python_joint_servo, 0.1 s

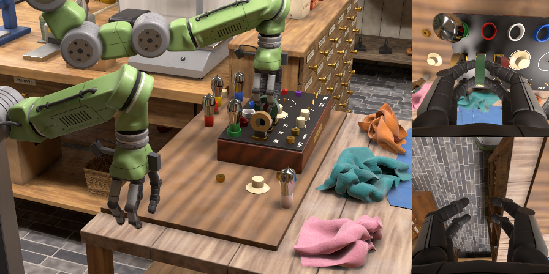R joints -2 -16 92 38 118 151 30, 503 -179 152, 0 0 -100, 0 100 0, 40, tips 18 -28 146, 18 28 146, -18 28 146, -18 -28 146. L joints 24 25 61 25 57 -143 -54, 578 411 173, 0 -1 -100, -4 100 -1, 8, tips 18 12 145, 18 -13 146, -18 -13 145, -18 12 145. Torso joints 746. Base. Camera 1036 -1121 821, -34 84 -43, 93 38 0
right.servo_j([-0.041, -0.271, 1.597, 0.661, 2.052, 2.630, 0.523])
right.gripper.move(0.040)
right.move_thumb(0.018, -0.028, 0.146)
right.move_index(0.018, 0.028, 0.146)
right.move_middle(-0.018, 0.028, 0.146)
right.move_ring(-0.018, -0.028, 0.146)
left.servo_j([0.413, 0.436, 1.061, 0.431, 1.002, -2.503, -0.949])
left.gripper.move(0.008)
left.move_thumb(0.018, 0.012, 0.145)
left.move_index(0.018, -0.013, 0.146)
left.move_middle(-0.018, -0.013, 0.145)
left.move_ring(-0.018, 0.012, 0.145)
torso.move(0.746)
base.move(0.000, 0.000, 0.000)

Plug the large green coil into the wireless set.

right.servo_j([-0.041, -0.272, 1.598, 0.661, 2.052, 2.630, 0.523])
right.move_index(0.018, 0.028, 0.147)
right.move_middle(-0.018, 0.028, 0.147)
right.move_ring(-0.018, -0.028, 0.147)
left.servo_j([0.413, 0.428, 1.053, 0.442, 0.994, -2.493, -0.958])
left.gripper.move(0.000)
left.move_thumb(0.019, -0.024, 0.120)
left.move_index(0.018, 0.038, 0.103)
left.move_middle(-0.018, 0.036, 0.104)
left.move_ring(-0.017, -0.035, 0.106)
